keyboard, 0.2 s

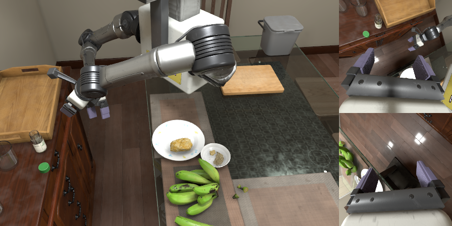R -316 952 933, 17 82 -54, -74 47 48, 94. L -290 621 678, -52 75 40, 43 -17 89, 94. Base. Camera 1391, 1 71 71, 100 -1 0

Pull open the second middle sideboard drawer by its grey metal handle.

R> f3 L> f3
